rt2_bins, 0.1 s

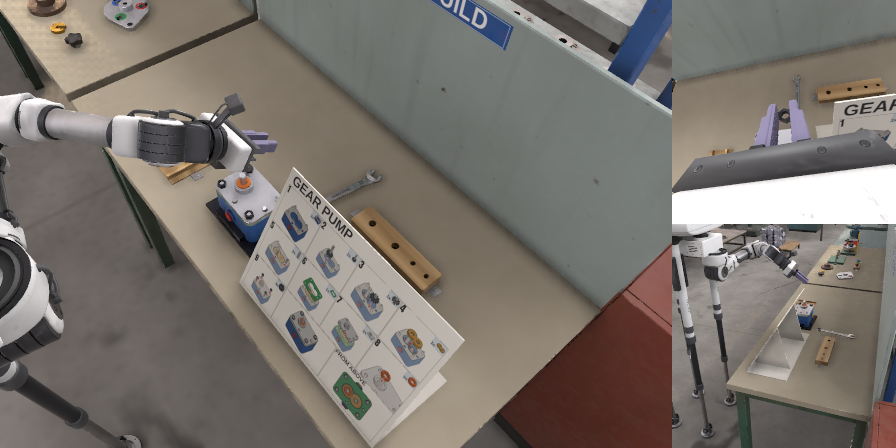R 717 81 280, 82 5 -58, 7 -100 1, 16. Base. Camera 372 -506 998, 38 42 -82, 77 -63 3

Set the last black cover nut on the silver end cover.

0 126 130 111 127 128 124 231 128 128 128
